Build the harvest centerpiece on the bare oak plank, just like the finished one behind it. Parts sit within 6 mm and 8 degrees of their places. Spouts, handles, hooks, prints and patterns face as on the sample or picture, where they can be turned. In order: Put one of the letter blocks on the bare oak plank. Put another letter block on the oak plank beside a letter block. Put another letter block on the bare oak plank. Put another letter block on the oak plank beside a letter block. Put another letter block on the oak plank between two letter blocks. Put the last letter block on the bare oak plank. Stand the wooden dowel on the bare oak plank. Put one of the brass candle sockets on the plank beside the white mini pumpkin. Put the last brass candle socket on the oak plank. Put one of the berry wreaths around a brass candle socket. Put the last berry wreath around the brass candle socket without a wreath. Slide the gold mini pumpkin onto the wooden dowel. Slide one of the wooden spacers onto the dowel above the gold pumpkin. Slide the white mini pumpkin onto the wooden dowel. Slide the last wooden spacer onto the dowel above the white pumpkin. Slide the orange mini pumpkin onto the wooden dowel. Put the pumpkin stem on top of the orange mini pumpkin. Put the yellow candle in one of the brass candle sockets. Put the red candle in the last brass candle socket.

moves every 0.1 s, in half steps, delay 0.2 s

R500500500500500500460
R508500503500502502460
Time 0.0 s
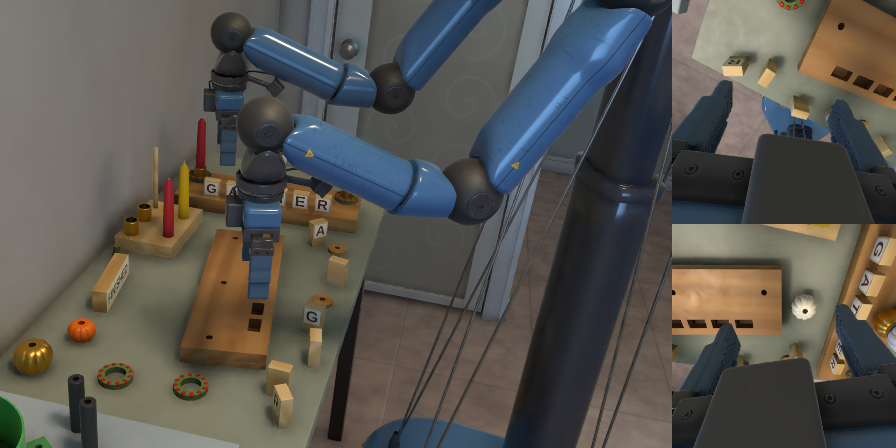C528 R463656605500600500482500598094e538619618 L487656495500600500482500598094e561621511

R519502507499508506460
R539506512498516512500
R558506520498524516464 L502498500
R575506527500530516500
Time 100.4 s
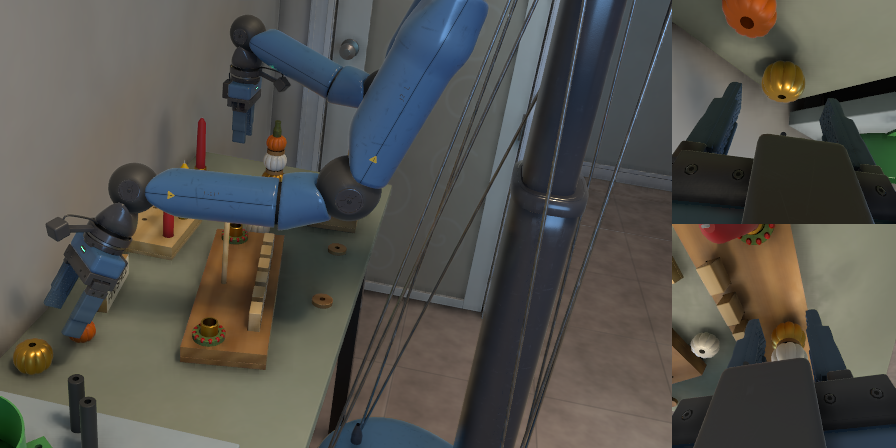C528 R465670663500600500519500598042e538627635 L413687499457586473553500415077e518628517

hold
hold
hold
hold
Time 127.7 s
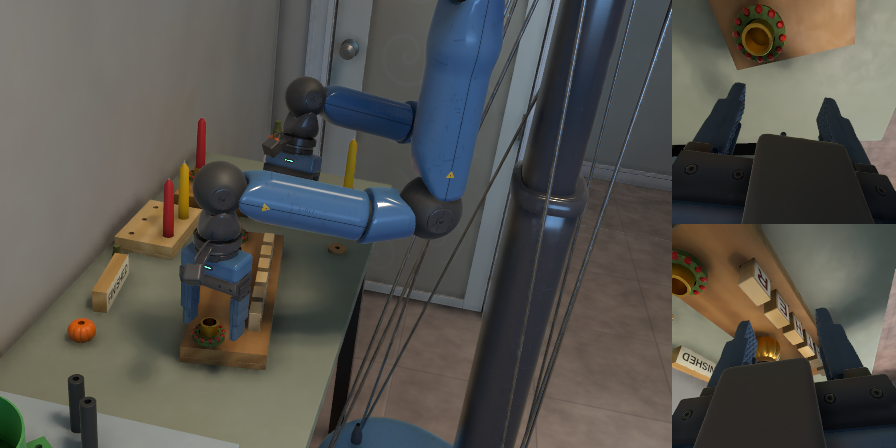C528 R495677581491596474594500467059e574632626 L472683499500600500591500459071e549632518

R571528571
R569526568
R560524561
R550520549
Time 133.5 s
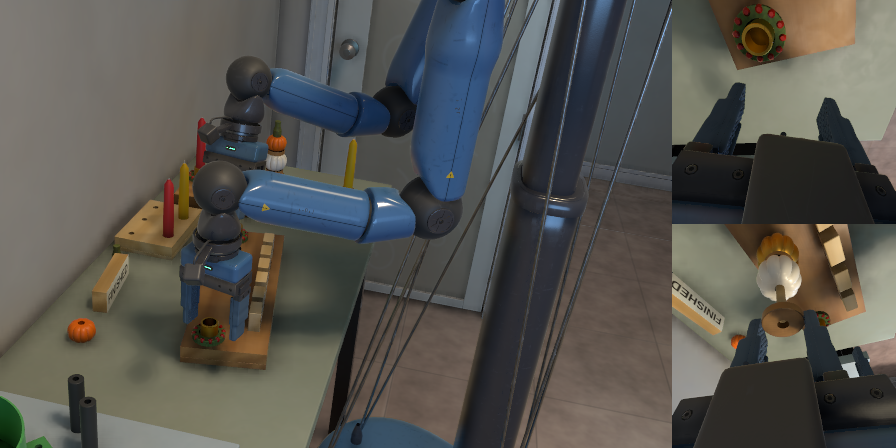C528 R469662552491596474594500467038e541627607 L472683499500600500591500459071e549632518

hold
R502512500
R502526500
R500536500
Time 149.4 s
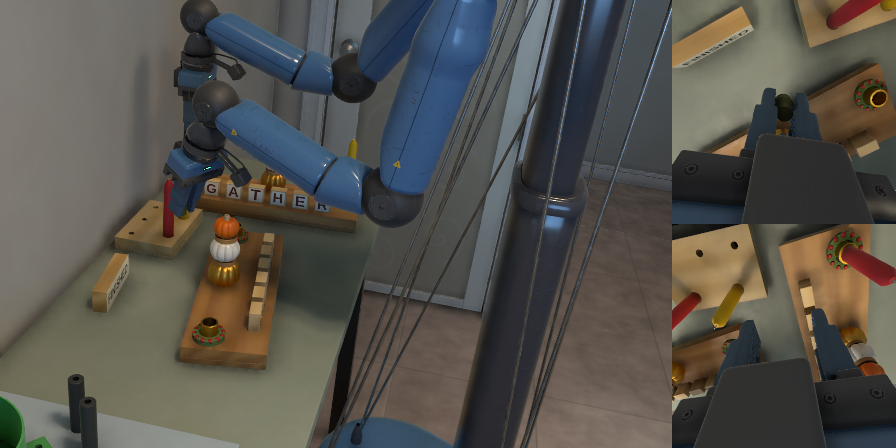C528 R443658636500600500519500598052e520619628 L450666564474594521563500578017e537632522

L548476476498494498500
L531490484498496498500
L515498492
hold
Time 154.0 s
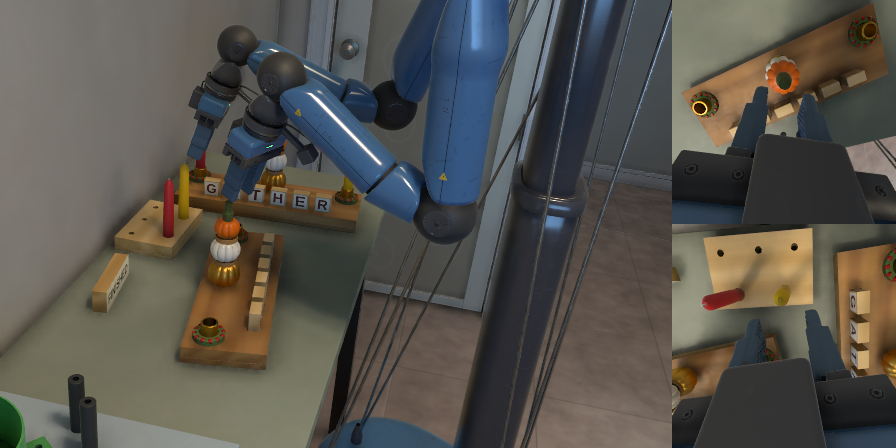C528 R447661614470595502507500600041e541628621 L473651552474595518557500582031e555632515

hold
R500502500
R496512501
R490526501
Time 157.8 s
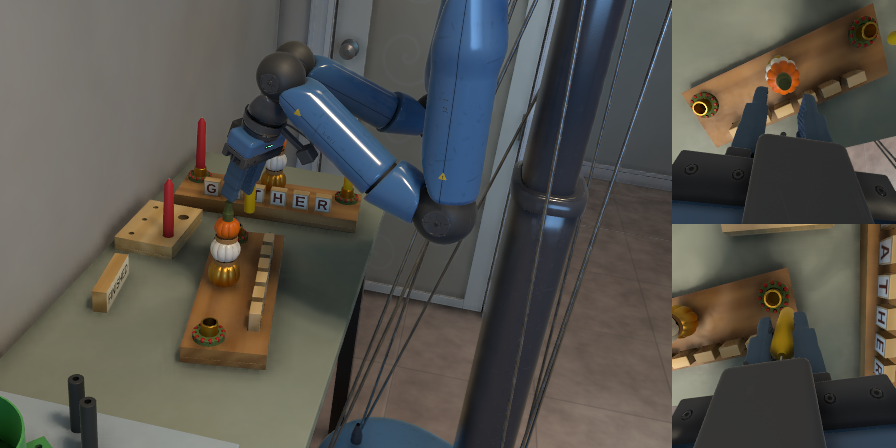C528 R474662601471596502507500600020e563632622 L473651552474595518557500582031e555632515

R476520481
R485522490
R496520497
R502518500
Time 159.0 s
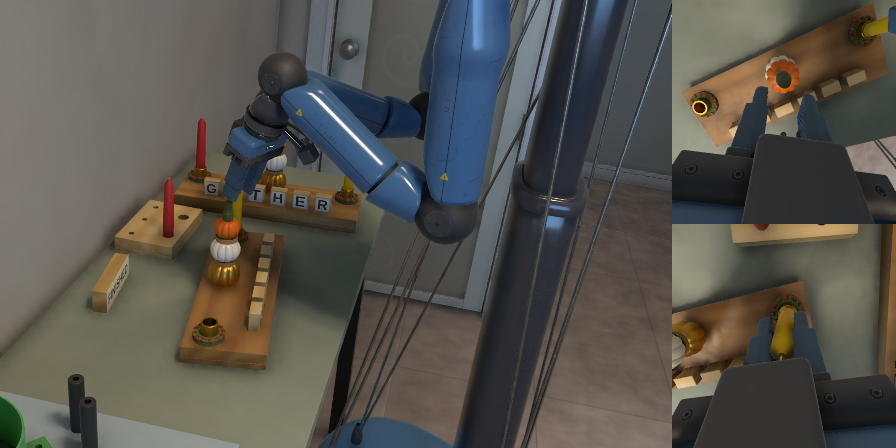C528 R468669596470595502507500600020e559632621 L474651552474595518557500582031e555632515

R502536500
R502542500
R504546503
R504550503
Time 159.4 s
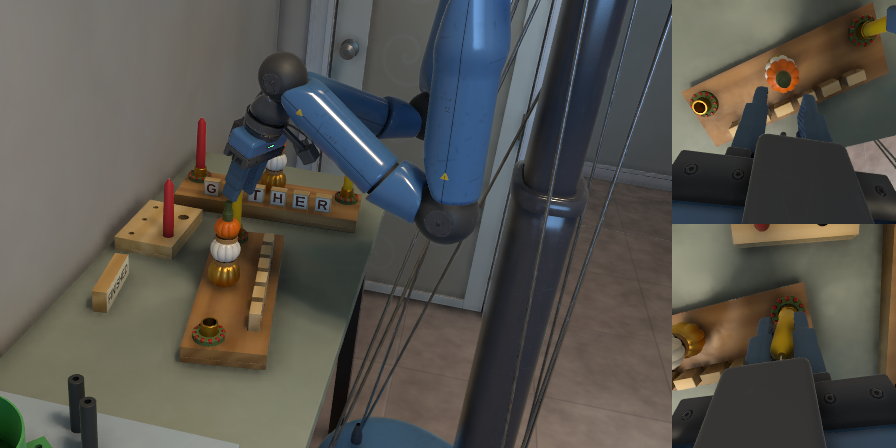C528 R468670596469595502507500600020e559632621 L474651552474595518557500582031e555632515

R504550503
R506546503
R506542503
hold
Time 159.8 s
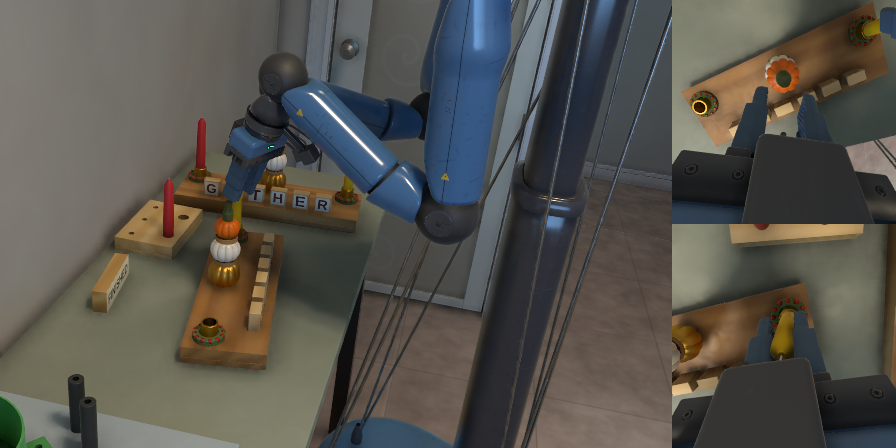C528 R468673596469595502507500600020e560632621 L474651552474595518557500582031e555632515

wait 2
R506536503
R506538503
R506540503
hold
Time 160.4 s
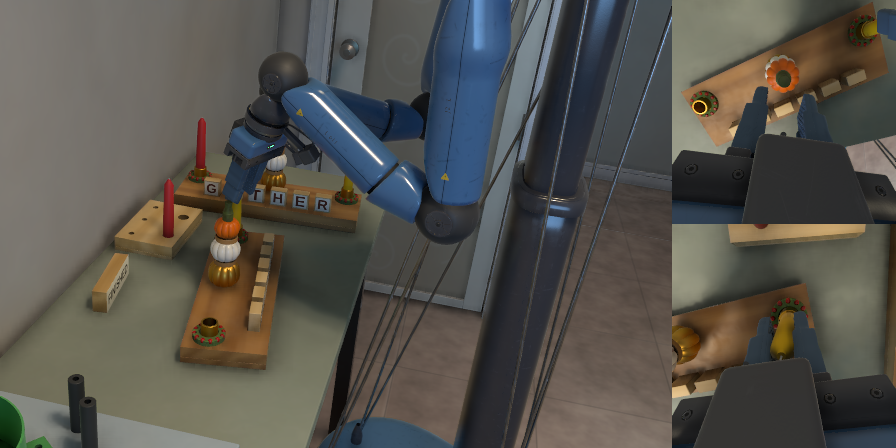C528 R468674596468595502507500600020e560632621 L474651552474595518557500582031e555632515

hold
R505522505
R505506505499500494518
R502502502
hold
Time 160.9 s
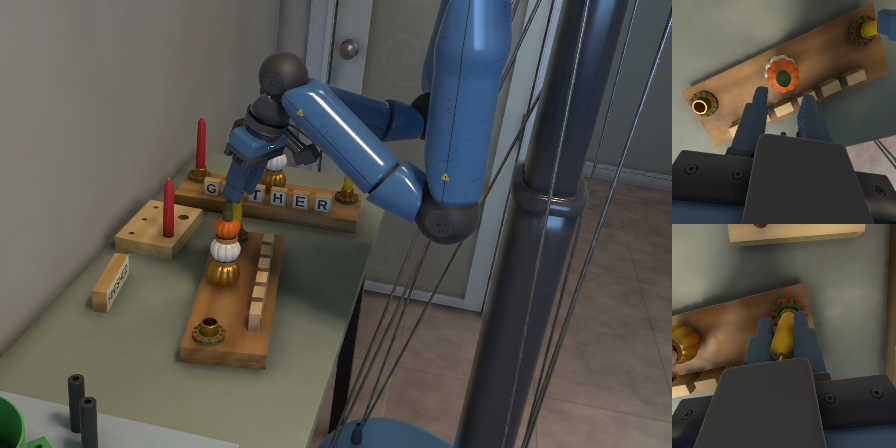C528 R468674596469595502507500600020e560632621 L474651552474595518557500582031e555632515

hold
hold
hold
R500500500
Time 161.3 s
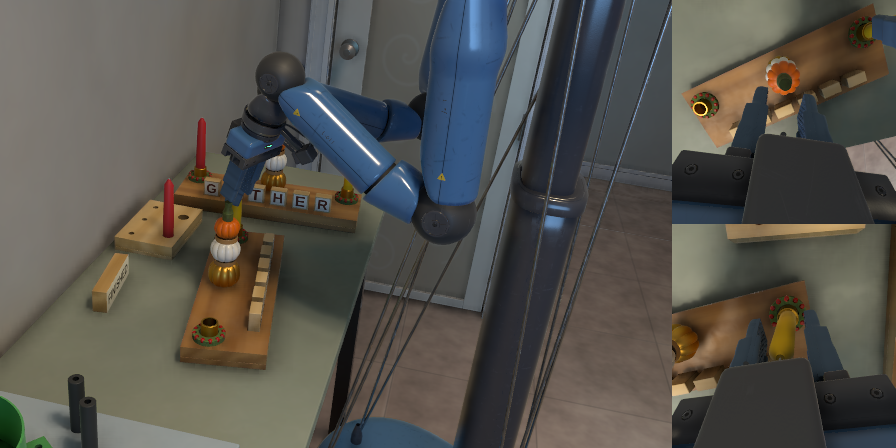C528 R468675596470596502507501600038e560632621 L473651552474595518557500582031e554632515

hold
hold
hold
hold
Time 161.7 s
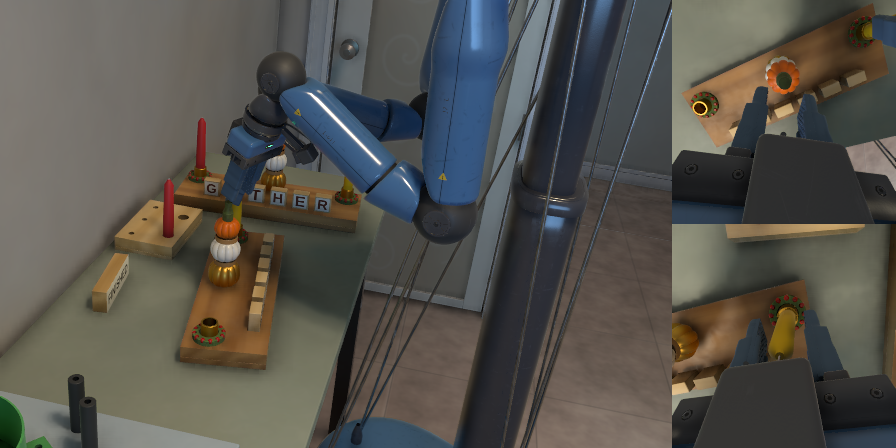C528 R469675596471596502507501600038e560632621 L473651552474595518557500582031e555632515

R504486501
R510468499 L498500502500500500509
R518444499 L486498510
R522430499 L472498524
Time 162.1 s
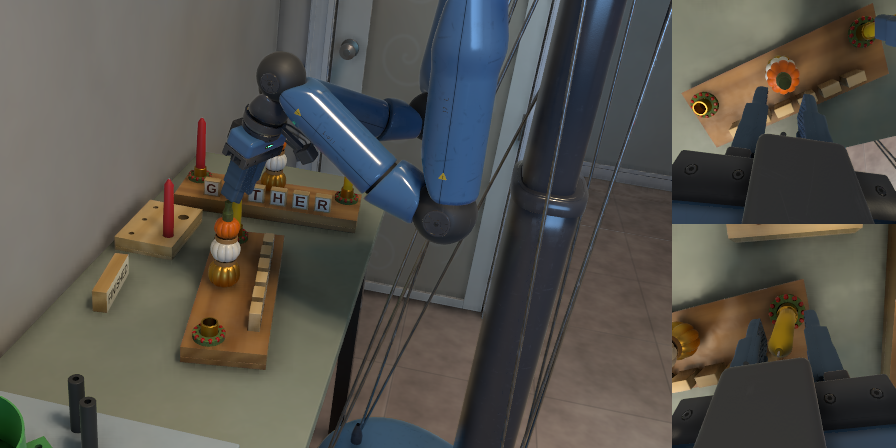C528 R469672596470596502507501600038e560632621 L473651552474595518557500582031e555632515

R524438503502498500500 L453502548
R527456512502494502500 L440510568
R538478532499484508500 L436518580
R550494549498476512500 L438524584
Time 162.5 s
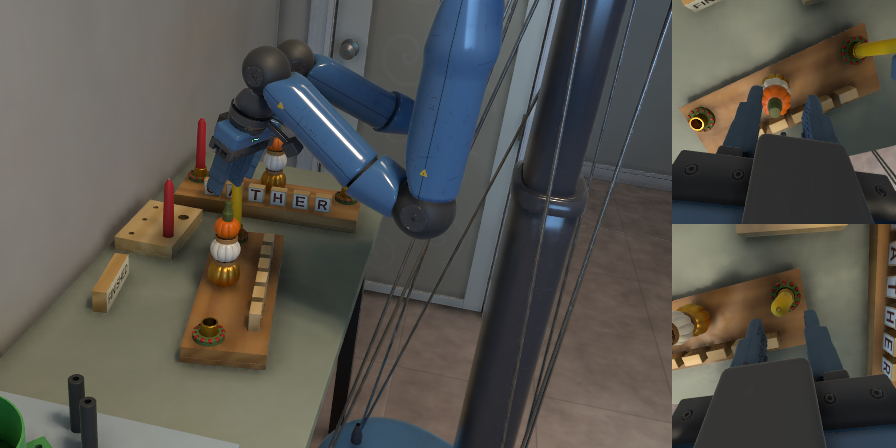C528 R474659596470595502506500600038e561632621 L465651560474595518557500582040e547632518

R553500554500476514500 L439526586
R548500549500480514500 L442526585
R531500535501486510500 L447524575
R517500521499492506500 L453520562
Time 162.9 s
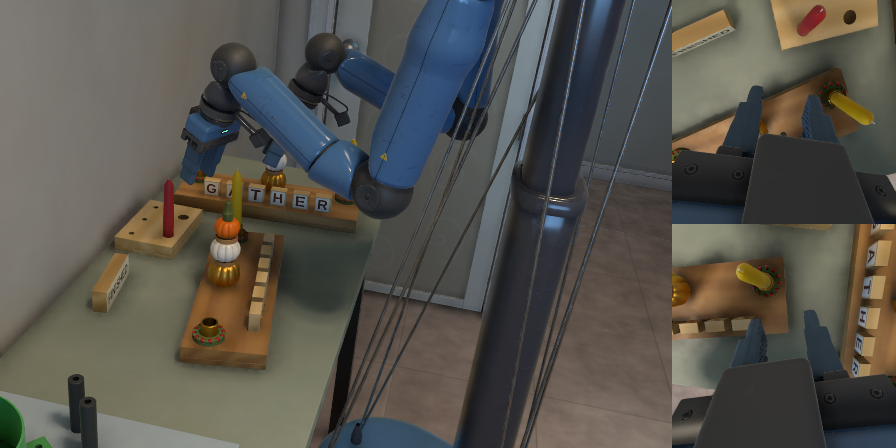C528 R485657607461592496489500599038e577632626 L451657578474595517557500582040e532630527

L466514542
L478508525
L490504511
R502500500 L500500502500500500500
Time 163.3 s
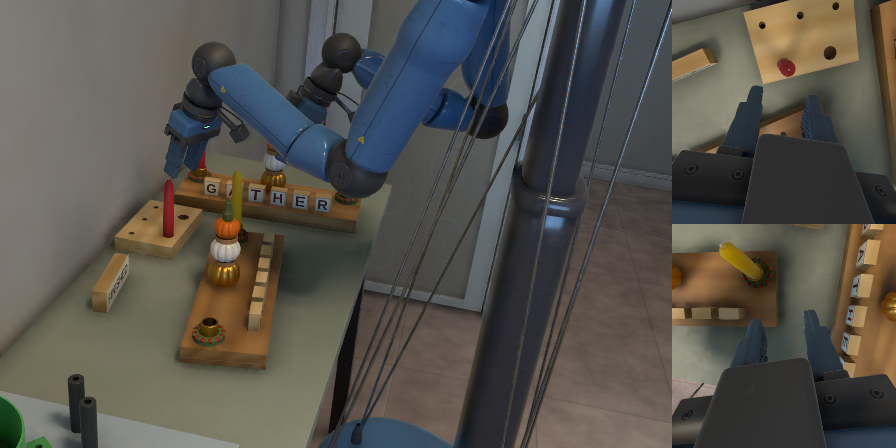C528 R488657611458590493484500599038e587630627 L443661591474595517557500582040e521627536

hold
hold
L496512501
L491530505
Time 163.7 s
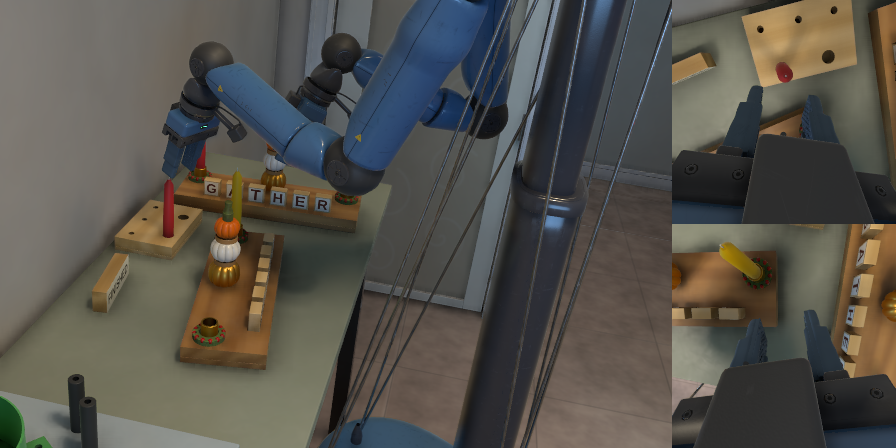C528 R488657611458590493484500599038e587630627 L442661591474595517557500582040e520626537

L487550508
L482564512
L482564512
L486556510
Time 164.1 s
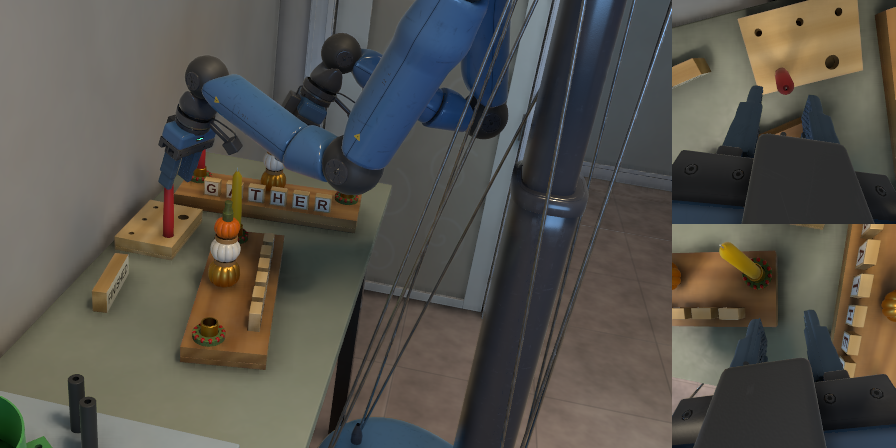C528 R488657611458591493484500599038e587630627 L440670593474595517557500582040e520626537

L491538507
L493522505502500500468
L496512501
L500506500
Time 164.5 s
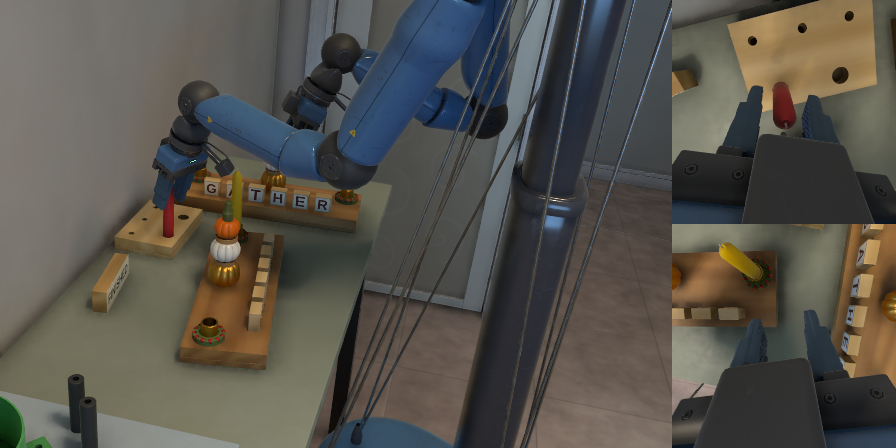C528 R488657611458591493484500599038e587630627 L437680595474595517557500582040e518625539

L500502500
hold
hold
hold
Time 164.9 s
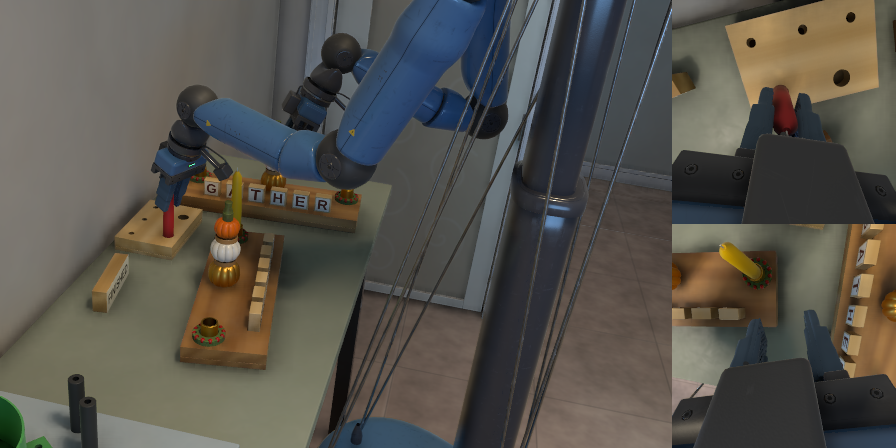C528 R488657611458591493484500599038e587630627 L436682595474595518557500582021e517625539

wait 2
L500484500
L500468500
L503452494500498500500
L506444487500494500500
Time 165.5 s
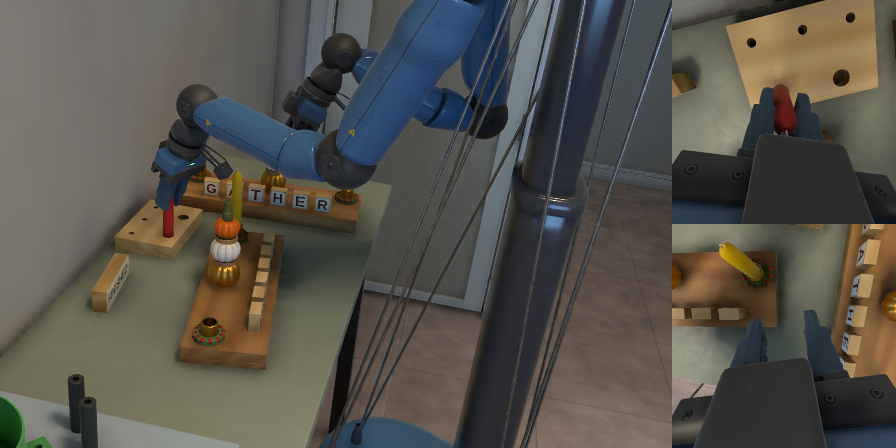C528 R488657611458591493484500599038e587630627 L436680595474595518557500582020e517625539

L515456464498486500500
L524474441498476500500
L531488424500470500500
L534492414500466500500
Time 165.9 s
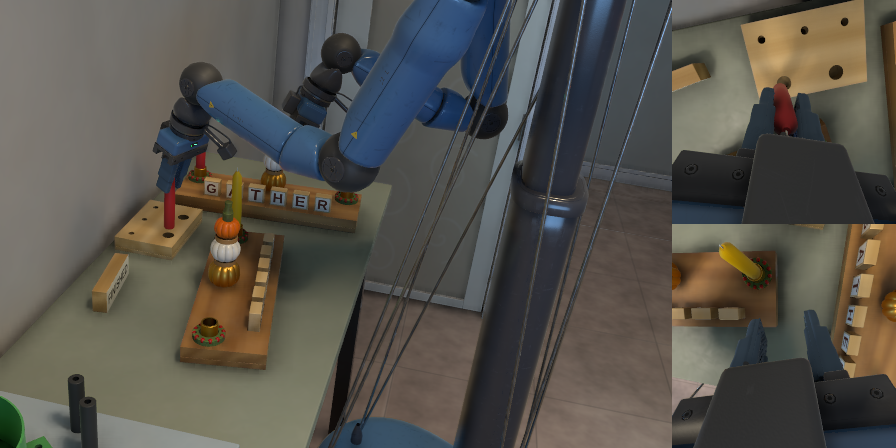C528 R488657611458591493484500599038e587630627 L438670591473595516552500585020e519626537

L535492410500466500500
L535488410500466500500
L535488412500464500500
L535490412500464500500
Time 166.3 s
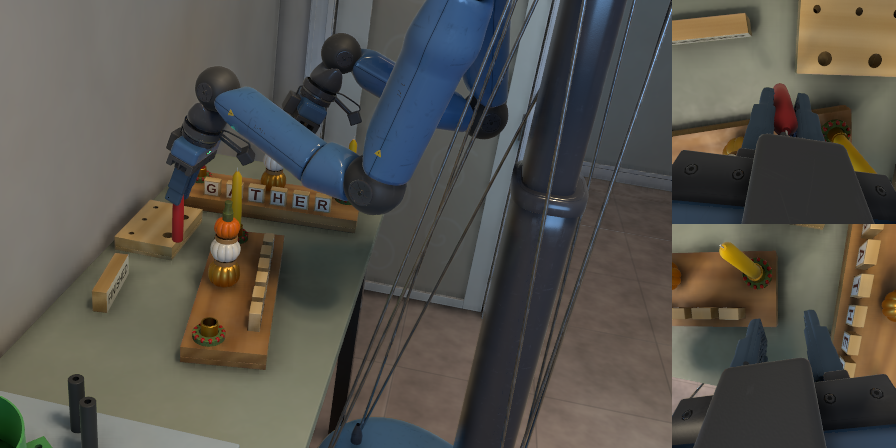C528 R488657611458591493484500599038e587630627 L445667573470595510530500596020e530630528

L535492412500466500500
L537492410498466500500
L537492410498466500500
L539492411500466498500
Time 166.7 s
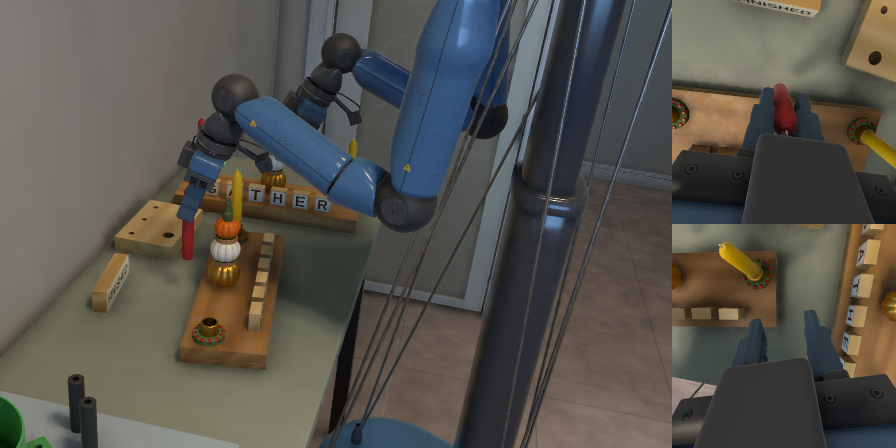C528 R488657611458591493484500599038e587630627 L453665553468595502503499600020e542632520

L539492411500466498500
L538494415498466498500
L535494424498470498500
L527494437500476498500
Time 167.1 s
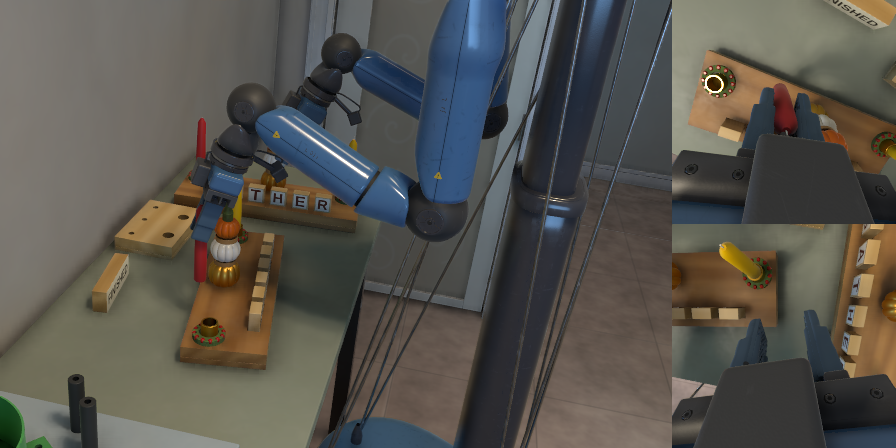C528 R488657611458591493484500599038e587630627 L462663533470595494477499597020e553632516

R500500500 L518496456500482500500
L512498475498490500500
L504500488498496500500
hold
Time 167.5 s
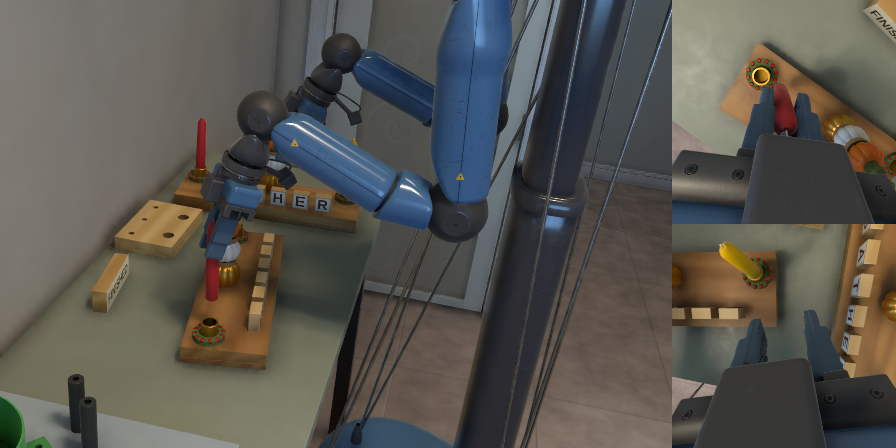C528 R488657611458590493484500599038e587630627 L468662519472595489458499591020e559632516

L500500500
hold
L500500498
L500502488
L499506478
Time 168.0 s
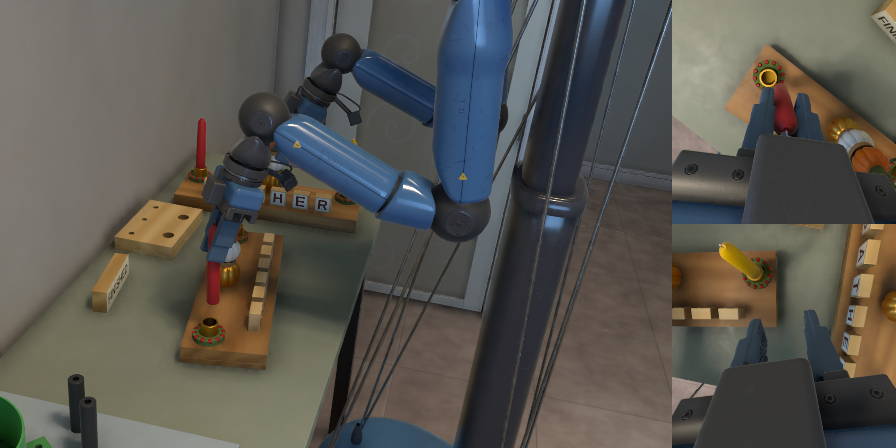C528 R488657611458591493484500599038e587630627 L468662517473595487457500590020e560631516

L499514476
L499522478
L500522488
L500518498
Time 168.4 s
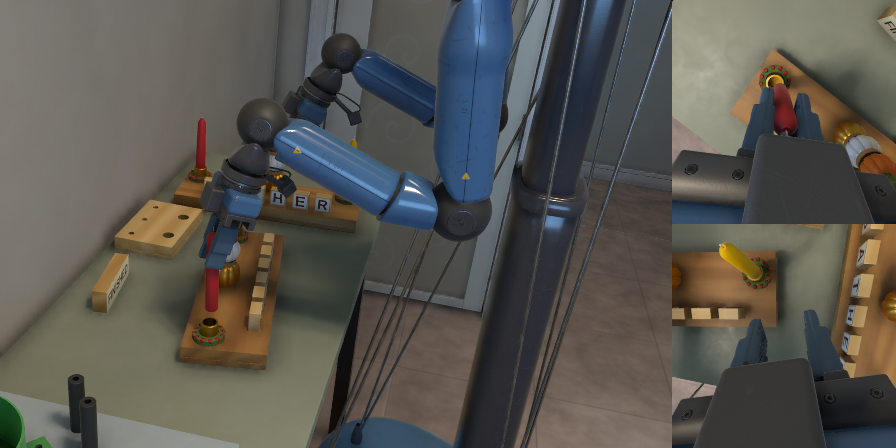C528 R488657611458591493484500599038e587630627 L468664513473595488457499590020e560631517

L500514500
L500514500
L500516500
L502520500
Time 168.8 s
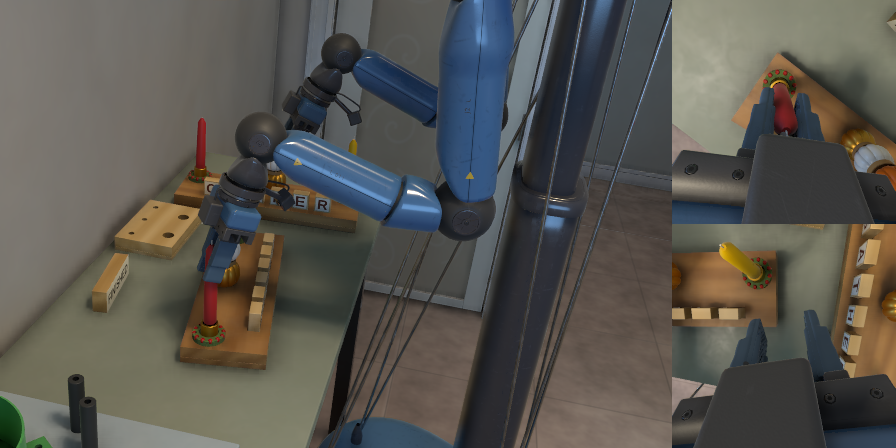C528 R488657611458591493484500599038e587630627 L468668512473595487457500590020e562631517

hold
hold
L500516500
hold
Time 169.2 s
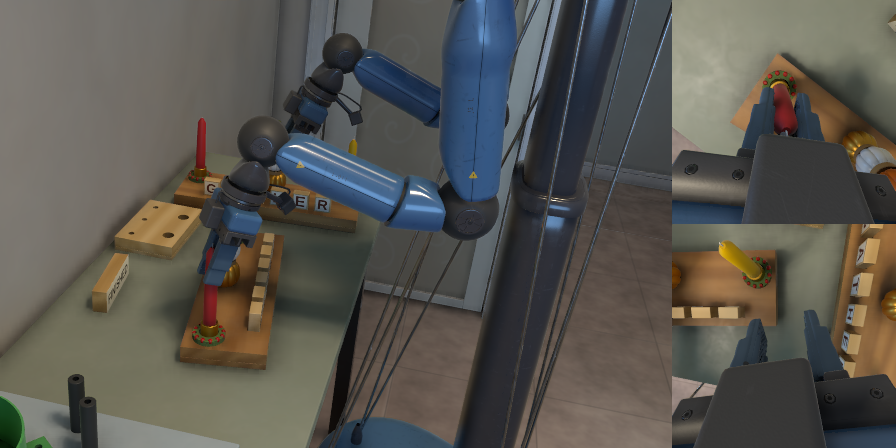C528 R489657611458590493484500599038e587630627 L468669512471595487457500590020e562631517

L500518500
L500522500
L500528500
L500534500
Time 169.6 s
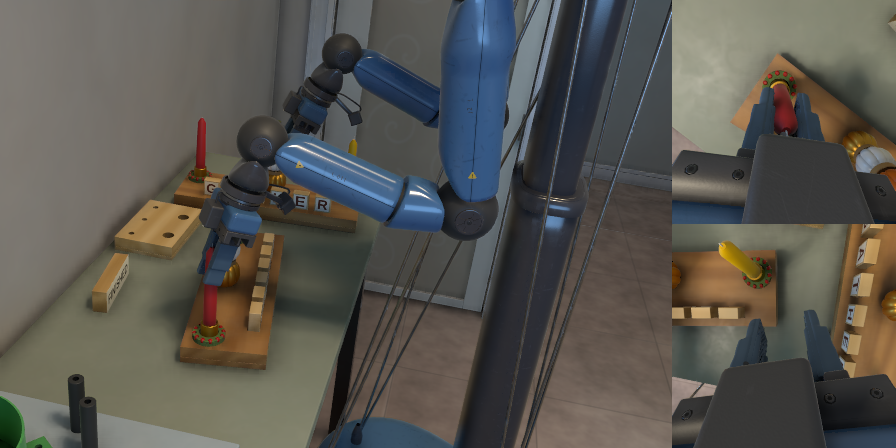C528 R489657611458590493484500599038e587630627 L468669512472595487457500590020e562631517

L500540500
L502546498
L502550498
L500548498
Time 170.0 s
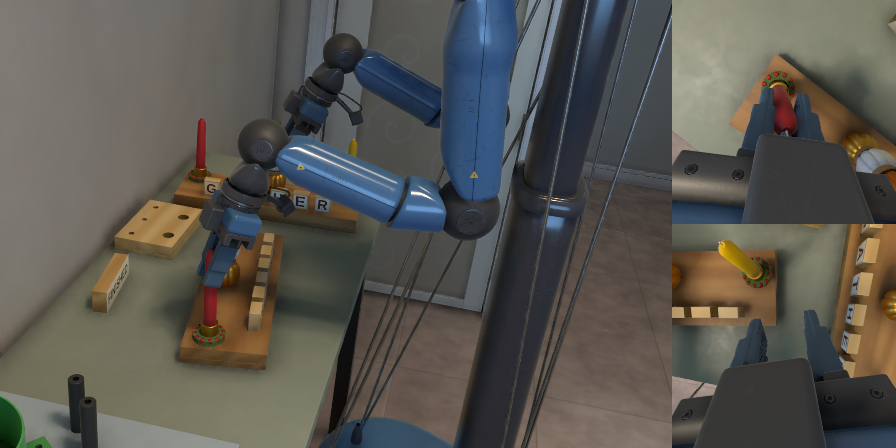C528 R489657611458590493484500599038e587630627 L468670512471595486457500590020e563631517

L500546498
hold
hold
hold
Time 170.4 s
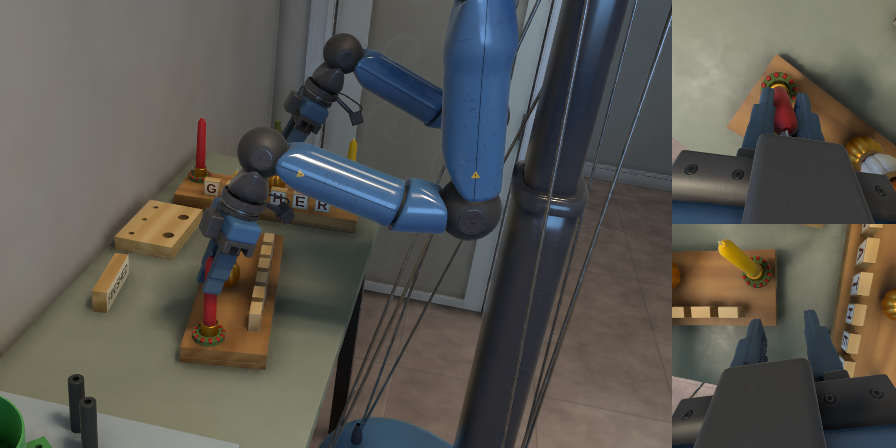C528 R489657611458590493484500599038e587630627 L468674512471595487457499590020e563631517

L502538498
L502542498
hold
hold
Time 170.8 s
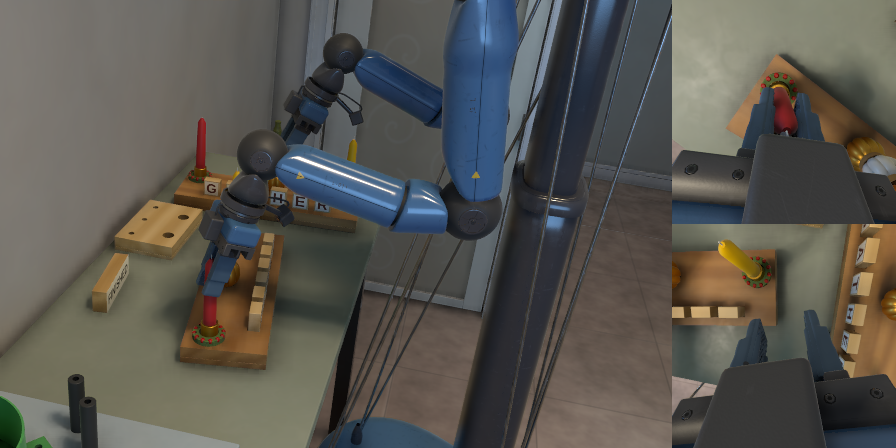C528 R489657611458590493484500599038e587630627 L468674512471595486457499590020e563631517

L502520498
L502504498503500494518
L502502498
L502500500
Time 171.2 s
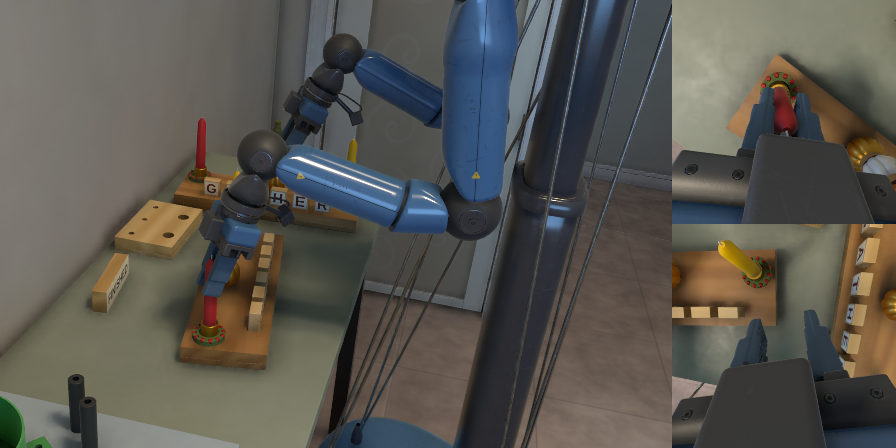C528 R489657611458590493484500599038e587630627 L468674512471595487457499590020e563631517

hold
hold
hold
hold
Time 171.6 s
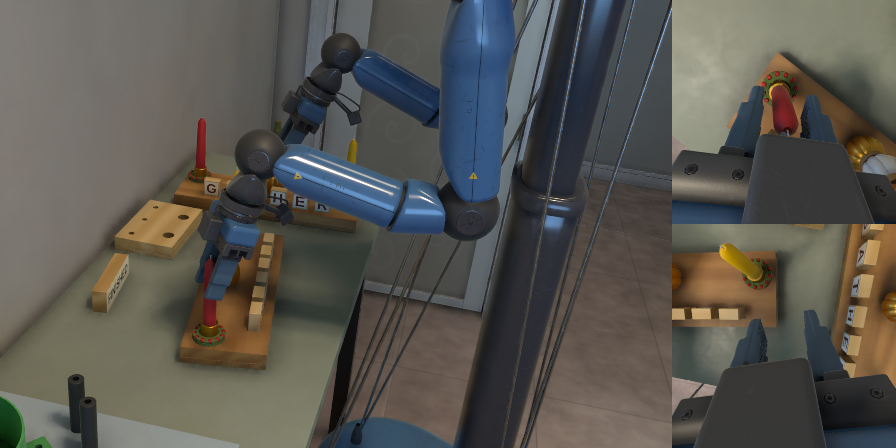C528 R488657611458590493484500599038e587630627 L468674512473595487457499590038e563631517

hold
hold
L504484501
L510464503
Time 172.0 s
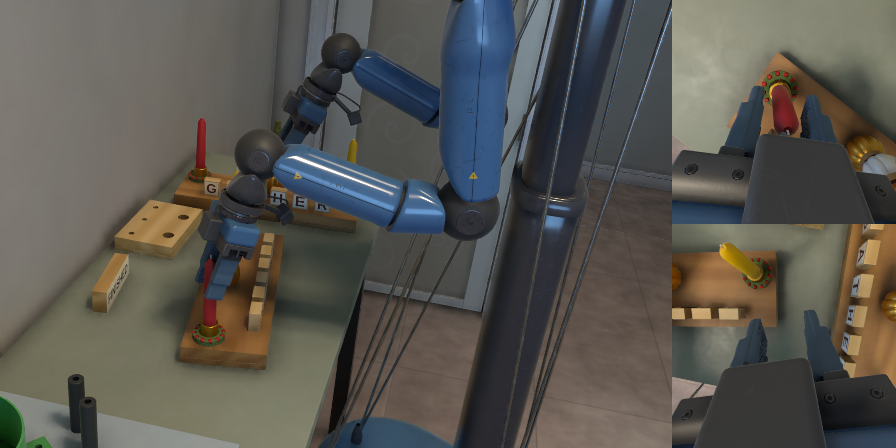C528 R488657611458591493484500599038e587630627 L468674512473595488457499590038e563631517

L517442508
L521428509
L518434501500496498500
L508448485502490498500
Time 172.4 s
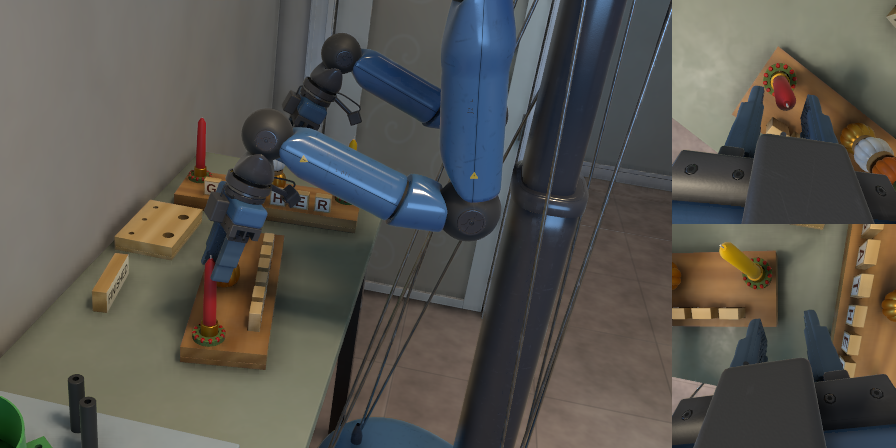C528 R488657611458591493484500599038e587630627 L471664513472595488457499590038e564631517

L493464461505482497500
L484480439505472495500
L484504427505468491500
L491526424506468487500
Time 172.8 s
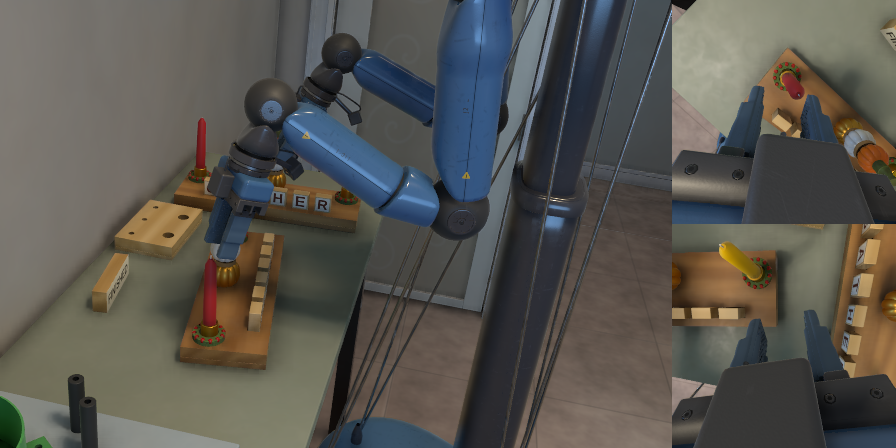C528 R488657611458590493484500599038e587630627 L471654507476596487447498585038e559632518

L513544425510470485500
L532556428514476484500
L541554439514482484500
L541544451514486484500
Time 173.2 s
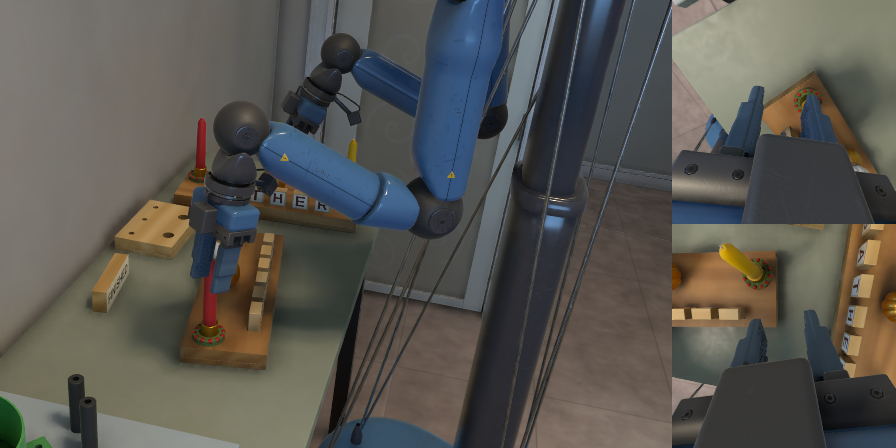C528 R488657611458591493484500599038e587630627 L472661491489599490429499570038e550632518

L531530466512490488500
L517518480507494493500
L507508491
hold
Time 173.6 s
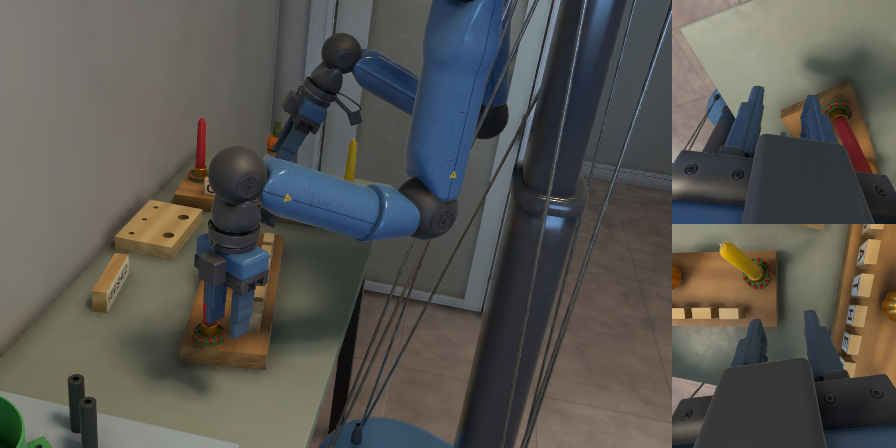C528 R488657611458590493484500599038e587630627 L479670481499600500422500563038e547632518

hold
hold
hold
hold
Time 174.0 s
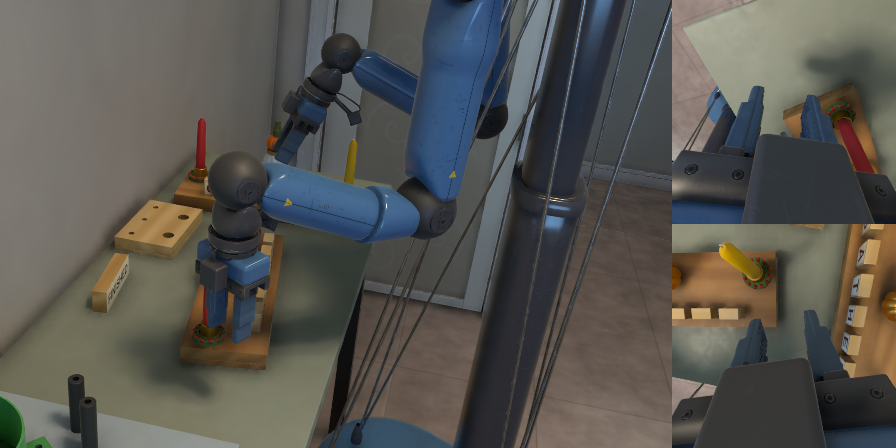C528 R488657611458591493484500599038e587630627 L480670480500600500422500563038e547632518

hold
hold
hold
hold
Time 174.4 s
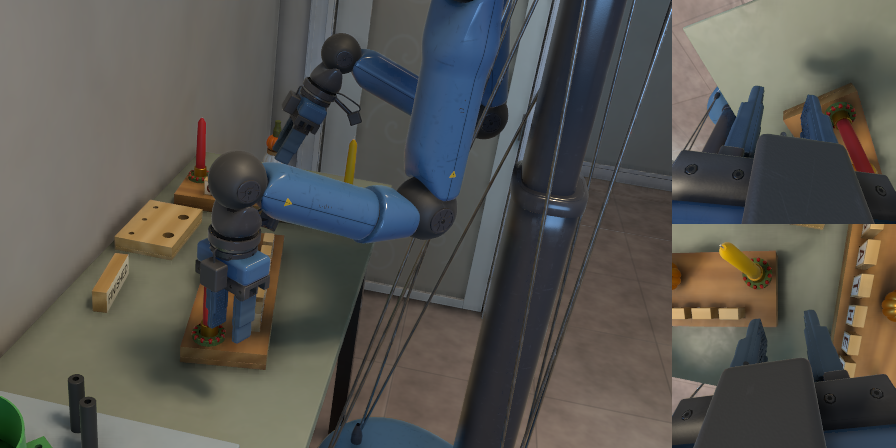C528 R488657611458591493484500599038e587630627 L480670480500600500422500563038e547632518

hold
hold
hold
hold
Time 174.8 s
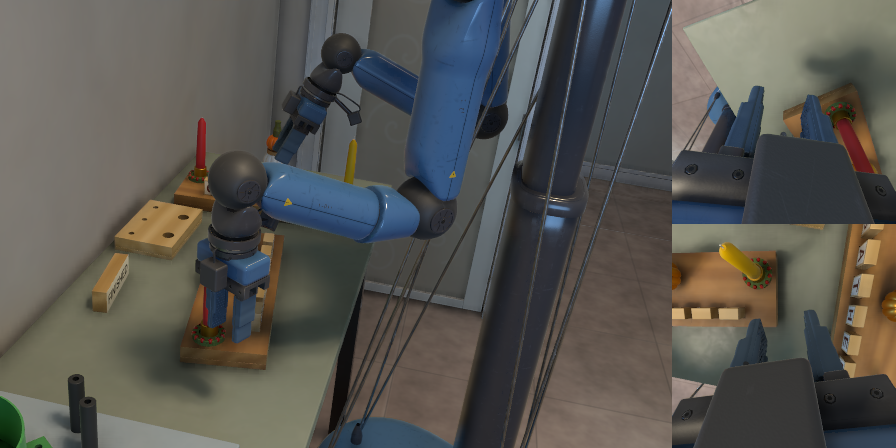C528 R488657611458591493484500599038e587630627 L480670480500600500422500563038e547632518

done
